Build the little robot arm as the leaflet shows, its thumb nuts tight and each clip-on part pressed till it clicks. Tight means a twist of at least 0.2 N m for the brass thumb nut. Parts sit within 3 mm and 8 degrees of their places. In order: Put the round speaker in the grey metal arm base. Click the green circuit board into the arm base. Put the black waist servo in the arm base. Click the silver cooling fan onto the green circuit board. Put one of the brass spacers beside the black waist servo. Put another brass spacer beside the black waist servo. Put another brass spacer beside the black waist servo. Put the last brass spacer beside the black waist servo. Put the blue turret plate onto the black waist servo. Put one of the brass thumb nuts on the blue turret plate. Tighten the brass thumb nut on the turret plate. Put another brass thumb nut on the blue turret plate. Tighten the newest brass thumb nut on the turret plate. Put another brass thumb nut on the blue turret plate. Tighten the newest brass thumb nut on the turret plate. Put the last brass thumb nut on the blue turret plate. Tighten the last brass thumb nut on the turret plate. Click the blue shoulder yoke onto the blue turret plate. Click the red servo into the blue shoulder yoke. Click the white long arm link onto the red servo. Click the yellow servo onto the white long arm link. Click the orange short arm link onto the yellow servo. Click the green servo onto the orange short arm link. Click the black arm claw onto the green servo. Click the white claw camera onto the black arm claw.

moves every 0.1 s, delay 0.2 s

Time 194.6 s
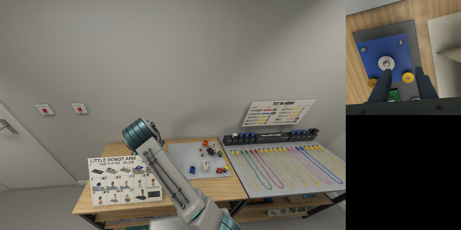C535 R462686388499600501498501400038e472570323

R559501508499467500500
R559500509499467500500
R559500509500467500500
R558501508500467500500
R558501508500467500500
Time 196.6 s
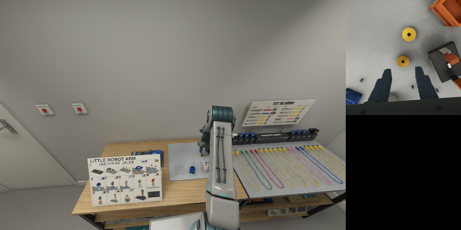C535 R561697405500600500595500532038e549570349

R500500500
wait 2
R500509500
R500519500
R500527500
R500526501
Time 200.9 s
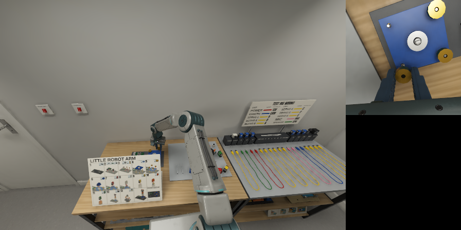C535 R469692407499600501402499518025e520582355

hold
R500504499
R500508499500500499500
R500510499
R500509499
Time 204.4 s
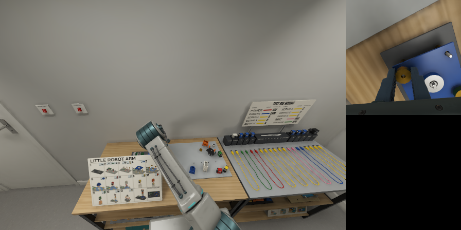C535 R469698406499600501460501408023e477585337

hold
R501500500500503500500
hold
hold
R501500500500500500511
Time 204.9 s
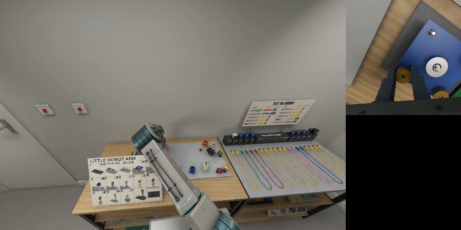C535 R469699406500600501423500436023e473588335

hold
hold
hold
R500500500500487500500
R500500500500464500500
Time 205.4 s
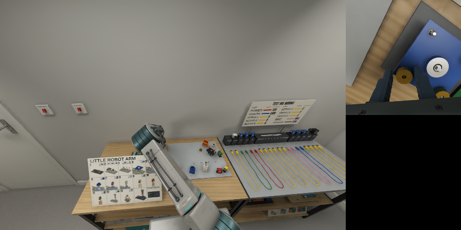C535 R469699406500600501423500436034e473588335

R500500500500447500500
R500500500500441500500
R500500500500440500500
R500499500500439500500
R500500499500439500500
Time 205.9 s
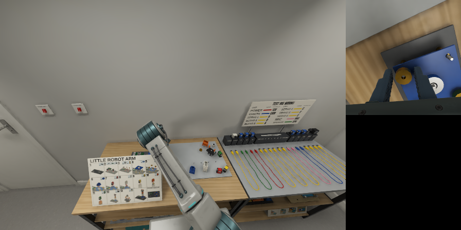C535 R469699407499600501485501401034e477585338

R500500500500440500500
R500500500499440499500
R500500500499440499500
R499500500500440500500
R500500500500440500500
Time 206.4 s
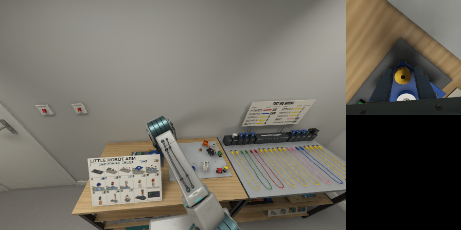C535 R469699406500600501579501439034e486581342

R500500500499440500500
R500500500499440500500
R500500500499440500500
R500500500500439500500
R500500500500439500500
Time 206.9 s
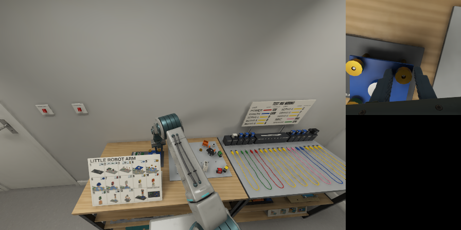C535 R469699406499600501592500539034e496580347

R500500500500440500500
R500500500499440500500
R500500500499440500500
R500500500500440500500
R500500500500440500500
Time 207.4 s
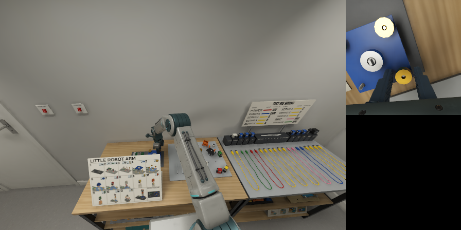C535 R469699407500600500511500599034e505581352

R500500499500440500500
R500500500500440500500
R500500500500440500500
R500500500500440500500
R500500500500452500500
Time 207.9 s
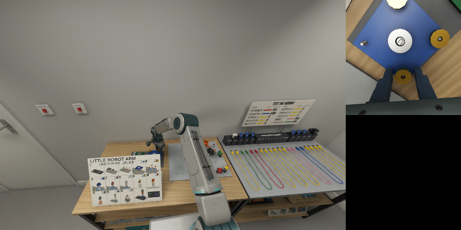C535 R469699406500600501419500559034e514584355

R500500500500475500500
R500500500500493500500
hold
R500500500
R500500500500500500466
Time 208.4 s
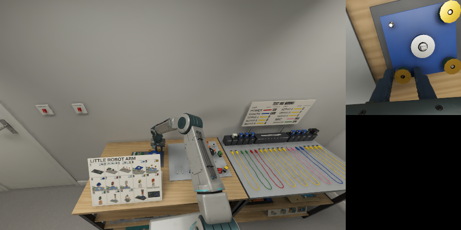C535 R469699407500600501400500508034e520587357

hold
hold
hold
R499500500500505500500
R499500500500525500500
R499500500500548500500
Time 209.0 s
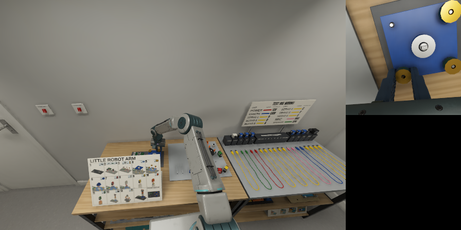C535 R469699407500600501400500509023e519587357

R499500500500561500500
R499500500500564501500
R500500500501565501500
R500500500501565500500
R500500500500564500500
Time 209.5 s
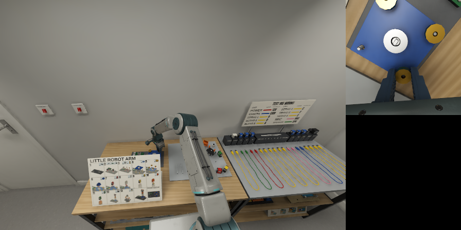C535 R469699407500600500443500582023e513584355

R499500500500564500500e477494490
R499499500501564500500
R499499500501564500500
R499499500501564500500
R500499500501564500500
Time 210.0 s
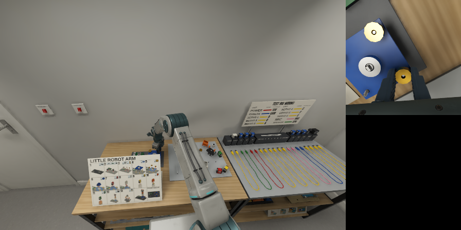C535 R469699406499600500550500586023e503581350

R500499501501564500500
R500499501500565500500
R500499501501565500500
R500499501501564500500
R500499501501564500500
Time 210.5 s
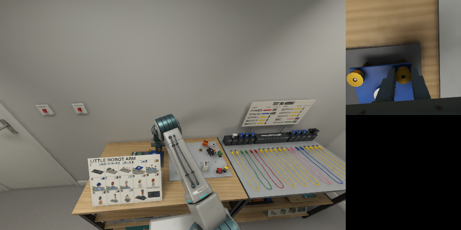C535 R469699406499600500600501492023e493581346

R500499501501564500500
R500499501501564500500
R500499501501564500500
R500498501501564500500
R500498501501564500500
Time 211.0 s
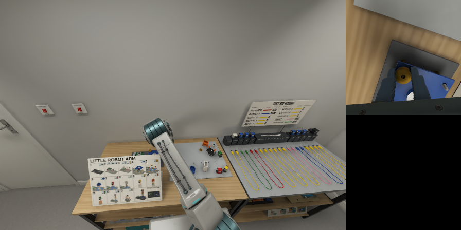C535 R469699406499600501536501407023e483583341

R500498501501564500500
R501498501501560500500
R500498501501540500500
hold
hold
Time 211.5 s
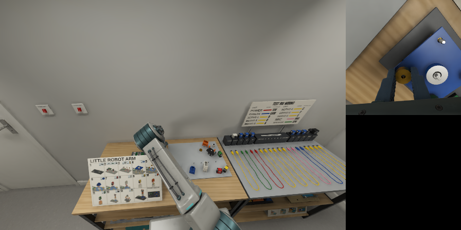C535 R469699406499600501435500424023e475587336

hold
R500498501500499500511
hold
hold
R501500499501500499500
R501501499500487499500
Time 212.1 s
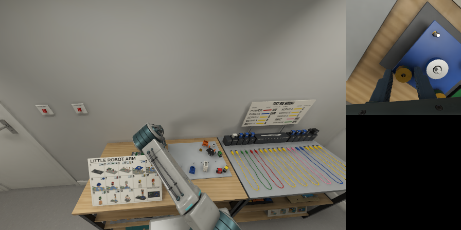C535 R469699407499600501430500428034e474588336

R501500499500465500500
R501500500500447500500
R501500500500440500500
R500500500499439500500
R500500500499440500500
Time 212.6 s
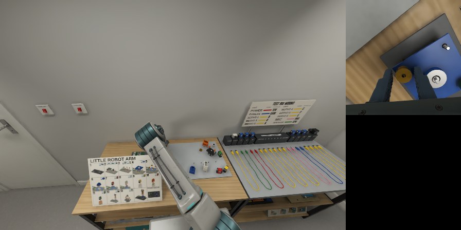C535 R469699407500600502465501407034e476586337

R500500500500440500500
R500500500500440500500
R500500499499440500500
R500500500499440500500
R500500500500440500500
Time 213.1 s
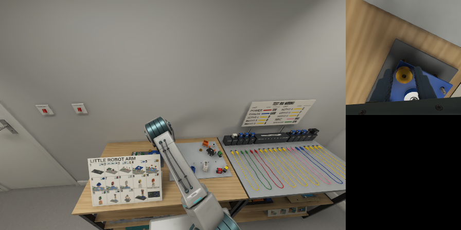C535 R469699407499600501564502423034e485582342

R500500500500440500500
R500500499500440500500
R500500500499439500500e516500507
R500500500499439500500
R500500500500440500500
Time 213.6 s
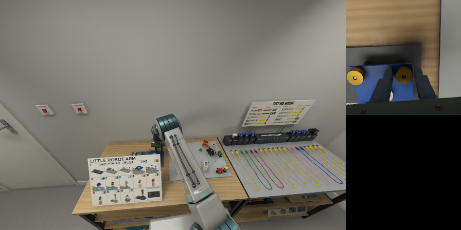C535 R469699407499600501598501518034e495580347

R501500500500440500500
R501500500500440500500
R500500500500440500500
R499500500500440500500
R500500499500440500500
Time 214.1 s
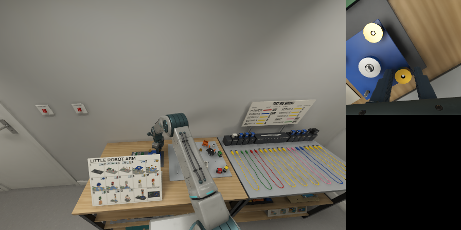C535 R469699407499600500532500595034e504581351

R500500500500440499500
R500500500500440499500
R499500500500440500500
R500500500499440500500
R501500500499440500500
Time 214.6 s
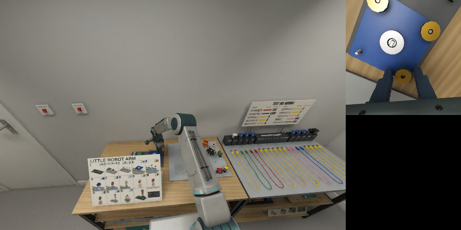C535 R469699407500600501433500575034e512583354

R500500500500452500500
R500500500500475500500
R500500500500493500500
R500500500
hold
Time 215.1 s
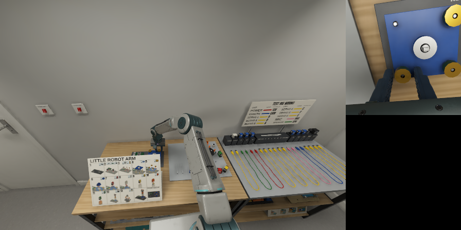C535 R469699407500600501400500499034e519587357

R500500500500500500466
R500500500
hold
hold
R499500500500504500500
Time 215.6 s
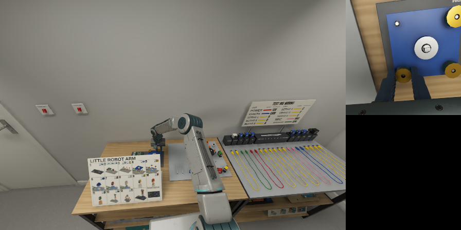C535 R469699407500600501400500499024e520587357

R499500499500525500500
R499500499500548501500
R499500499500561501500
R499500499501564500500
R499500499501565500500
R499500499500565500500
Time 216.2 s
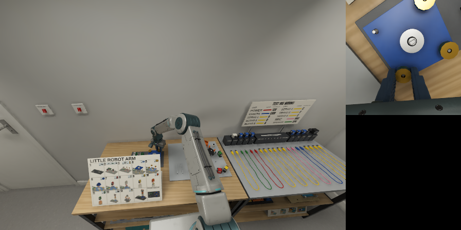C535 R469699407500600500414500551023e515585356

R498500500500564500500
R498500500500564500500
R498500500501564500500
R498500500501565500500
R499499501501565500500
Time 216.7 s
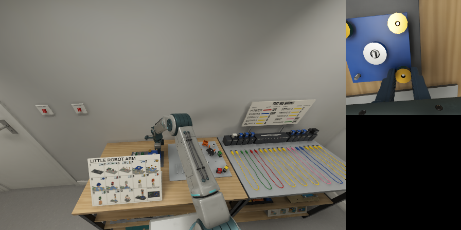C535 R469699407500600500509500600023e506582352

R499499501501564500500
R499499501501564500500
R499499501501565500500
R499499501501565500500
R500499501501564500500
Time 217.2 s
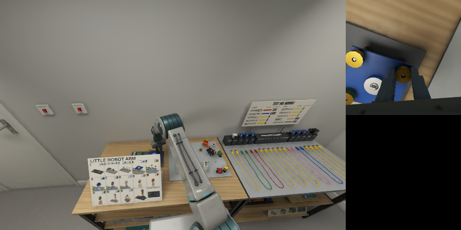C535 R469699406499600500594501535023e496581348

R500499501501564500500
R500499501501564499500
R500499501501564499500
R500499501501564499500
R501499501501565500500
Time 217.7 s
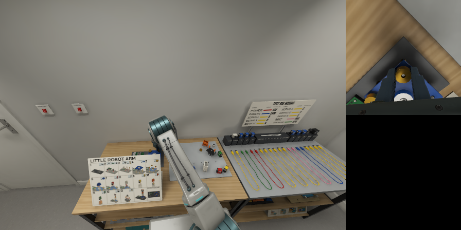C535 R469699406499600500572501431023e487582343

R501498501501565500500
R501498501501564499500
R501498501501560499500
R501498500501539499500
R501498500501516500500
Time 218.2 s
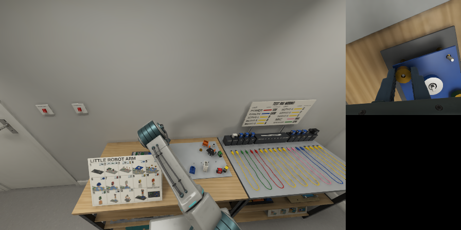C535 R469699406499600501468500405023e477586338

hold
hold
R501498500500500500511
hold
hold
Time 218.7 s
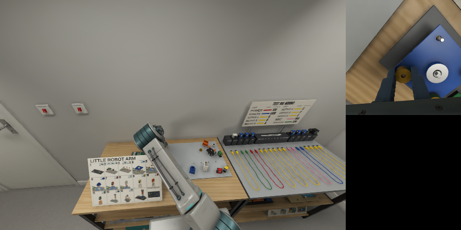C535 R469699406500600501438500422023e475587336

hold
R499501500500496500500
R500501500500476500500
R500500500500455500500
R501500500500443500500
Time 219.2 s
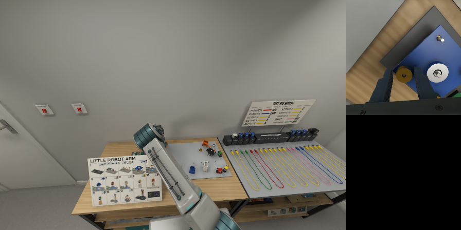C535 R469699407500600501439500421034e475587336

R500499499500440500500e513492506
R500500499500439500500
R499500499500439500500
R500500501500440500500
R500500500499440499500
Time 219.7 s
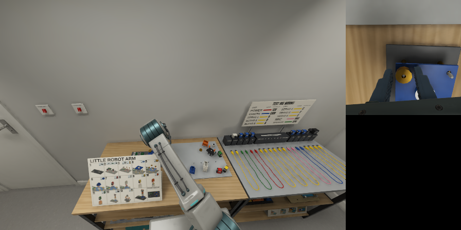C535 R469699406499600501527501404034e481583340

R500500500499440499500
R500500500500440500500
R501499500500440501500
R500500500499440500500
R500500500499440500500
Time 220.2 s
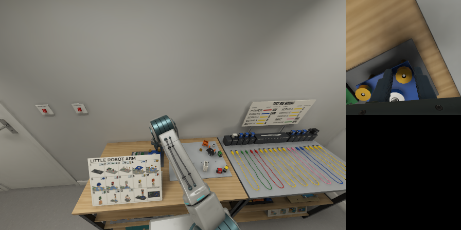C535 R469699407499600501597501476034e490581344

R500501500500440500500
R501500500500440500500
R500500499500439500500
R500500500500439500500
R500500500500440500500
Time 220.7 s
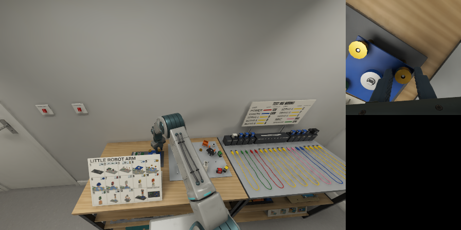C535 R469699407499600501569500572034e500580349

R500499500500440500500
R500500500500440500500
R500500500500440499500
R500500499500440499500
R499500500500440500500
